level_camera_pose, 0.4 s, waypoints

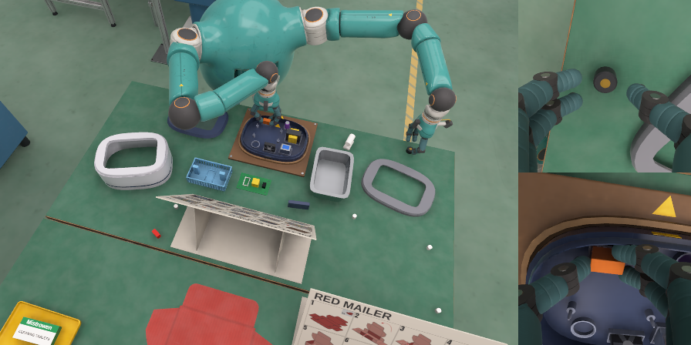R 31 1060 871, 1 100 0, 100 -1 -9, 19, tips 0 -19 145, 12 14 146, -12 20 146. L 555 1057 757, 0 100 0, -2 0 -100, 38, tips 0 28 146, 12 -27 146, -12 -27 147. Base. Camera 1100, 0 86 52, 100 0 0
R508765468501600500600499491019t500500500i500500500m500500500 L639764439500600500498500400038t500500500i500500500m500500500 B500500500

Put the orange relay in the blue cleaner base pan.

R508765468501600500600499491005t500507498i500500501m500492497 L639764439500600500498500400033t500496500i500504500m500504500 B499500500
